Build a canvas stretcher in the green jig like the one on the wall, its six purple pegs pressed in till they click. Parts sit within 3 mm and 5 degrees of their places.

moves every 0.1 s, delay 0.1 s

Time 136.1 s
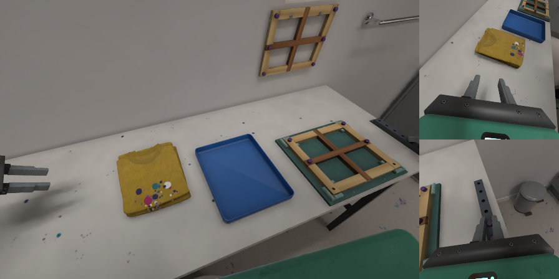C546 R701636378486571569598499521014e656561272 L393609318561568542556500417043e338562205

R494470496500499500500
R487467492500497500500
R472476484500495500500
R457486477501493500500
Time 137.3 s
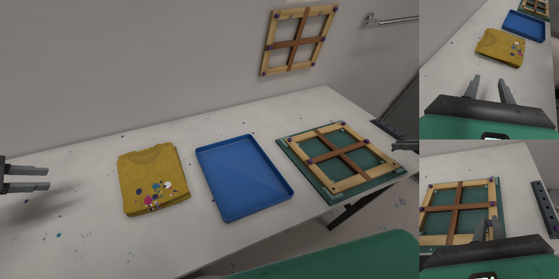C546 R656621355470571564589498545014e658562231 L393609318561568542556500417043e338562205

R448500472500490501500e496496481
R449500472500491501500e495498482
R449501473500491501500e496496483
R449501473500491501500e497493487
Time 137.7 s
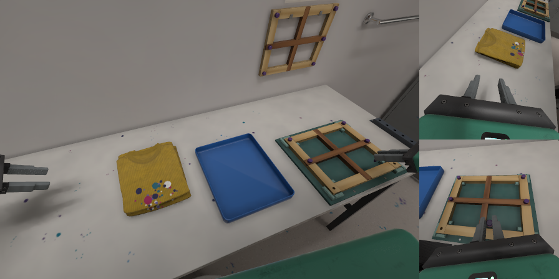C546 R634621344461571559583499556014e656561221 L393609318561568541556500417043e339562205

R449501472499491500500e497495488
R449499473499492500500e498495491
R453502474500493501500e498495492
R460506477500494501500e499494495
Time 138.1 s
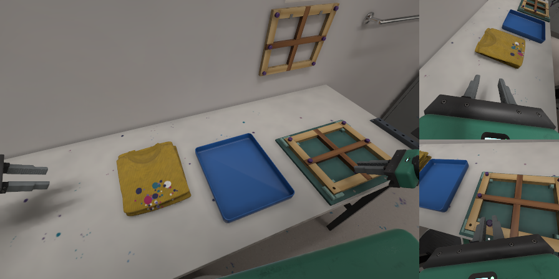C546 R611621333454571553575499566014e655558215 L393608318561568542556500417043e339562205

R472510484
R484513492
R494512496
R499508498
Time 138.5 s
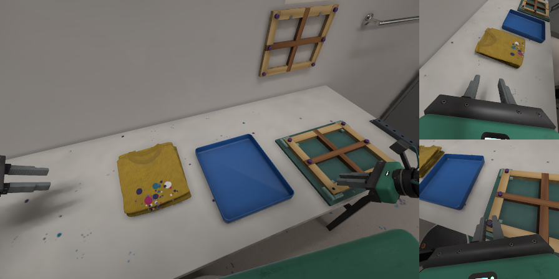C546 R598625326451571551571499570014e655556216 L393609318561568542556500417043e339562205

R501503499
hold
hold
hold
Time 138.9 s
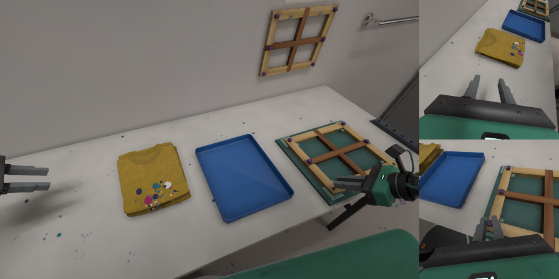C546 R598628326451571551571499570014e655556216 L393609318561568542556500417043e339562205

hold
hold
R501500499
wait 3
R501504500
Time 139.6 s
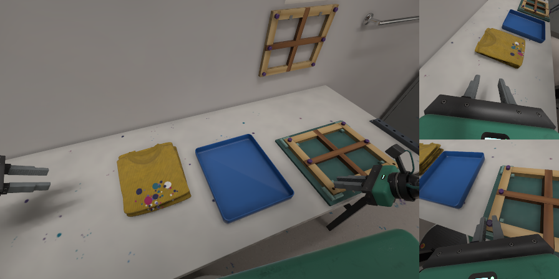C546 R598628326451571551571499570014e655556216 L393609318561568542556500417043e339562205

R501509501
R501509501
R500508500
R500508499
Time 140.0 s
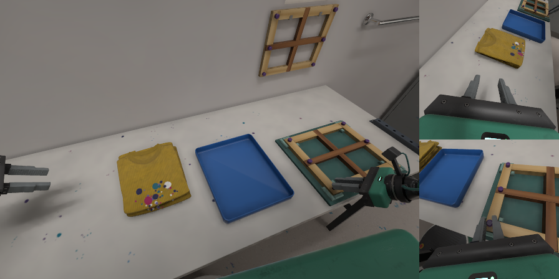C546 R598631326451571551571500570014e655556218 L393609318561568542556500417043e339562205

R501510498
R501512499e501506505
R501513499e501506506
R501516499e502503509
